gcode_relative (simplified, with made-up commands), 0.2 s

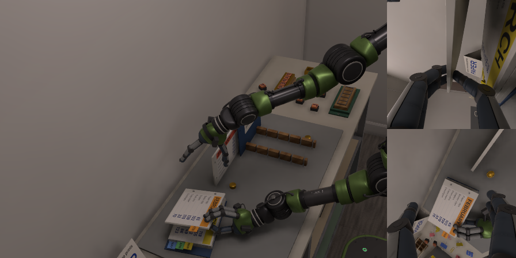R 677 326 206, 29 13 -95, -75 -58 -31, 126, tips 0 -75 145, 12 74 147, -12 74 146. L 598 475 95, 79 54 28, 10 33 -94, 0, tips 0 9 144, 12 -8 146, -12 -9 147. Base. Camera 96 1275 1243, 42 -65 -63, -88 -47 -10

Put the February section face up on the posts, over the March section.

T2 G91 G1 X0.1 Y2.8 Z-6.8 A-1.9 B5.9 C-0.2 S0.0
